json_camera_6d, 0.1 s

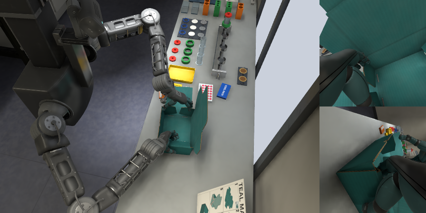R 70 196 1251, 62 46 64, -2 -80 60, 57, tips 15 12 124, 21 86 125, 4 81 125, -13 82 122. L 90 17 1312, -13 59 79, -99 0 -16, 96, tips 15 22 117, 21 -116 118, 4 -119 117, -12 -117 115. Base. Camera 1178, -2 -58 -81
{"right": {"position": [0.070, 0.196, 1.251], "rotation": [-0.787, 0.383, 0.483, -0.021, -0.800, 0.600], "gripper": 0.057, "thumb": [0.015, 0.012, 0.124], "index": [0.021, 0.086, 0.125], "middle": [0.004, 0.081, 0.125], "ring": [-0.013, 0.082, 0.122]}, "left": {"position": [0.090, 0.017, 1.312], "rotation": [0.095, 0.804, -0.587, -0.987, 0.001, -0.159], "gripper": 0.096, "thumb": [0.015, 0.022, 0.117], "index": [0.021, -0.116, 0.118], "middle": [0.004, -0.119, 0.117], "ring": [-0.012, -0.117, 0.115]}, "base": [0.000, 0.000, 0.000]}

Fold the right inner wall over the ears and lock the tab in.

{"right": {"position": [0.069, 0.197, 1.251], "rotation": [-0.787, 0.384, 0.483, -0.021, -0.799, 0.601], "gripper": 0.056, "thumb": [0.015, 0.012, 0.124], "index": [0.021, 0.083, 0.125], "middle": [0.004, 0.081, 0.125], "ring": [-0.013, 0.082, 0.122]}, "left": {"position": [0.083, 0.021, 1.320], "rotation": [0.095, 0.804, -0.587, -0.983, -0.016, -0.182], "gripper": 0.096, "thumb": [0.015, 0.022, 0.117], "index": [0.021, -0.116, 0.118], "middle": [0.005, -0.117, 0.119], "ring": [-0.012, -0.117, 0.115]}, "base": [0.000, 0.000, 0.000]}
